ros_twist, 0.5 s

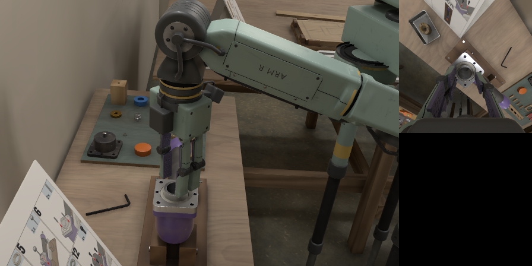R 689 160 197, 0 0 -100, 41 -91 0, 41. Camera 898 758 666, -32 -79 -52, -94 34 6

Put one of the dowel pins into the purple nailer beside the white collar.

twist: {linear: {x: -0.047, y: -0.113, z: 0.034}, angular: {x: 0.00, y: 0.00, z: -0.02}}
gripper: {position: 0.016}
